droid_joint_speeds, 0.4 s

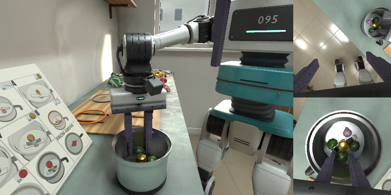R joints 73 31 -76 82 75 -93 -8, 526 -173 60, 0 0 -100, 84 -54 0, 34. L joints 109 16 -84 80 -74 104 -112, 466 45 301, 0 0 -100, 0 -100 0, 128. Torso joints 378. Base. Camera 786 82 334, -71 -62 -33, -66 75 1

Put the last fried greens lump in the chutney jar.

[0.01, 0.00, 0.00, 0.00, 0.00, -0.01, 0.00, 0.61, 0.00, 0.00, 0.00, 0.00, 0.00, 0.00, 0.00, 0.00, 0.000, 0.000, 0.000, 0.000]
